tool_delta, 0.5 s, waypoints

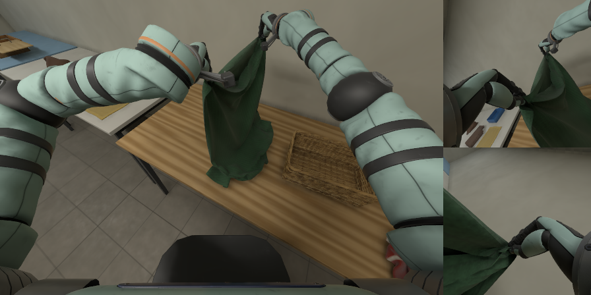R 156 177 715, -7 71 70, -32 -68 65, 0, tips 9 31 104, 18 38 104, 4 43 106. L -35 177 380, 19 82 54, 7 54 -84, 0, tips 11 -33 105, 18 -41 105, 4 -41 105. Base. Head 0 48. Camera 649, 0 78 63, 100 0 0

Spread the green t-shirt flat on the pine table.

R499499499t509536479i497479487m501487492 L500499500t506464479i496524486m501512493 B500500500
